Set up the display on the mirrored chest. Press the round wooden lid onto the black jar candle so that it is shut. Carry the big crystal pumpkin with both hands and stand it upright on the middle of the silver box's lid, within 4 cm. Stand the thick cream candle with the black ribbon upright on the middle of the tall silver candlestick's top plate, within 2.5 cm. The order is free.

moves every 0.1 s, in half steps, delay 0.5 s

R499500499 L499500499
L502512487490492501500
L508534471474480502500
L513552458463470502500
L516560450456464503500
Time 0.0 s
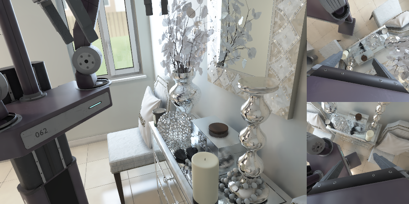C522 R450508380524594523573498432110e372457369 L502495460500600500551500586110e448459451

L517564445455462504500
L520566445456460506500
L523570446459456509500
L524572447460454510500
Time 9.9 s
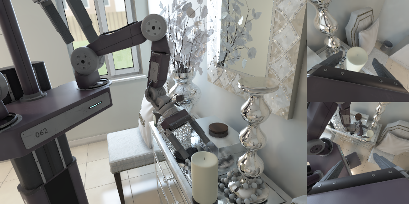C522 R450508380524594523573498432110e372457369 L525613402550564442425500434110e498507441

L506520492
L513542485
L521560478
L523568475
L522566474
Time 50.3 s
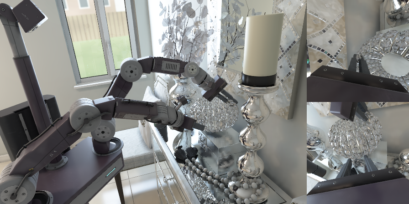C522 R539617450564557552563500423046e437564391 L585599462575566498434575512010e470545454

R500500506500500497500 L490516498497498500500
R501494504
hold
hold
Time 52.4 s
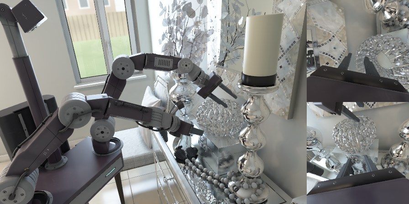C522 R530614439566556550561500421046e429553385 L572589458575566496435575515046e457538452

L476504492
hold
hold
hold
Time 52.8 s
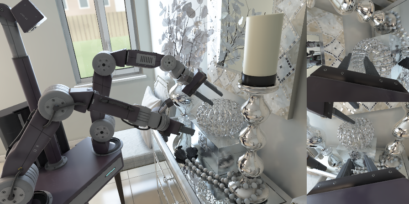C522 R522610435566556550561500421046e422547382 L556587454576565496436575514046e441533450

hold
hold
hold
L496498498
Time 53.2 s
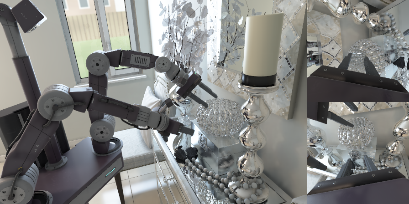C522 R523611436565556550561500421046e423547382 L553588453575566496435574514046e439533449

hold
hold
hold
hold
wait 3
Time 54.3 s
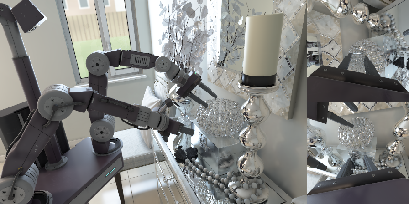C522 R523611436565556550561500421046e423547382 L553588453575566496435574514046e439533449

hold
hold
hold
hold
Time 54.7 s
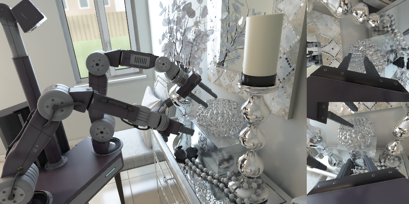C522 R523611436565556550561500421046e423547382 L553588453575566496435574514046e439533449

done
